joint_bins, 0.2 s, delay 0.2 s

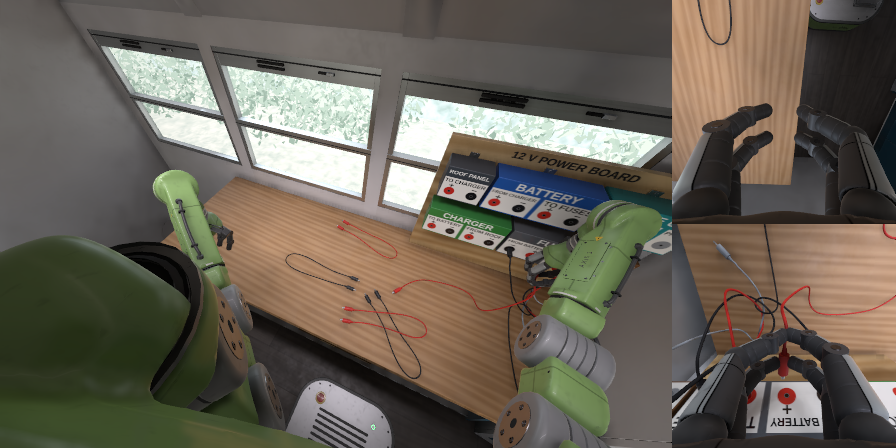R joints 18 36 26 51 122 146 11, 619 -373 218, 2 0 -100, -3 100 0, 0, tips 18 -1 146, 18 8 147, -18 10 145, -18 -11 145. L joints 54 -18 85 48 66 -155 14, 326 526 223, 0 0 -100, -100 -2 0, 26, tips 18 21 147, 18 -21 147, -18 -21 147, -18 21 147. Torso joints 740. Base. Camera 106 31 823, 59 26 -76, 40 -92 0

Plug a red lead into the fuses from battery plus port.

128 129 126 128 129 126 129 0 128 128 128 128 128 128 128 128 128 128 128 128 128 128 128 128 128 128 128 52 128 128 128 128 128 128 128 128 128 128 128 128 128 128 128 128
